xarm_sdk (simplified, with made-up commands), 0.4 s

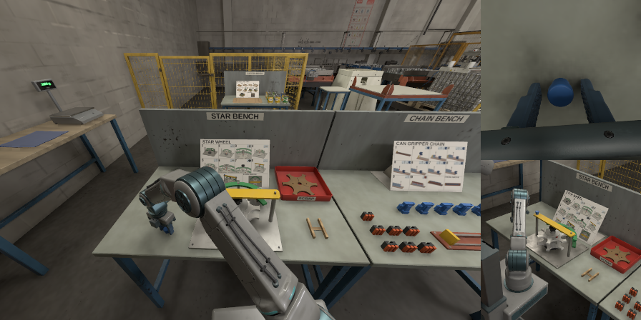R 473 457 5, 0 0 -100, -44 -90 0, 45. Base. Camera 12 145 688, 83 -6 -56, -7 -100 0
arm.set_servo_cartesian([473.1, 457.2, 4.5, -179.8, 0.2, -26.2])
arm.set_gripper_position(351)
base.move(0.0, 0.0, 0.0)

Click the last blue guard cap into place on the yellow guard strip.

arm.set_servo_cartesian([473.1, 456.7, 5.0, -179.8, 0.2, -26.3])
arm.set_gripper_position(112)
